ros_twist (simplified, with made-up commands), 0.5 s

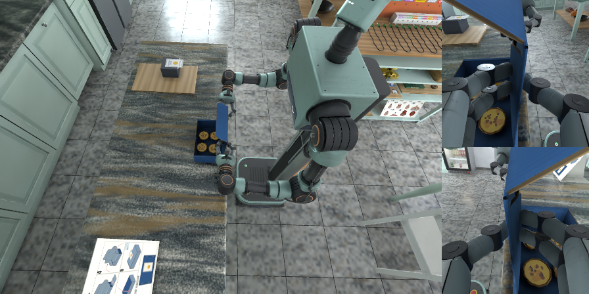R 372 -71 1049, 3 97 -24, 99 -1 11, 4, tips 0 -10 144, 12 11 144, -12 10 145. L 374 79 1049, 2 -97 -24, -99 1 -11, 3, tips 0 11 144, 12 -10 145, -12 -9 146. Base. Camera 413 538 1910, -2 -45 -89, -100 -2 3

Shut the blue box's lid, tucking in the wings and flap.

right_twist: {linear: {x: 0.065, y: 0.002, z: -0.007}, angular: {x: 0.01, y: 0.71, z: 0.00}}
right_gripper: {position: 0.000}
right_thumb: {thumb_x: 0.000, thumb_y: 0.000, thumb_z: 0.000}
right_index: {index_x: 0.000, index_y: 0.000, index_z: 0.000}
right_middle: {middle_x: 0.000, middle_y: 0.000, middle_z: 0.000}
left_twist: {linear: {x: 0.065, y: 0.000, z: -0.008}, angular: {x: 0.00, y: 0.72, z: 0.00}}
left_gripper: {position: 0.000}
left_thumb: {thumb_x: 0.000, thumb_y: -0.002, thumb_z: -0.002}
left_index: {index_x: 0.000, index_y: 0.003, index_z: -0.002}
left_middle: {middle_x: 0.000, middle_y: 0.002, middle_z: -0.002}
cmd_vel: {linear: {x: 0.000, y: 0.000}, angular: {z: 0.000}}
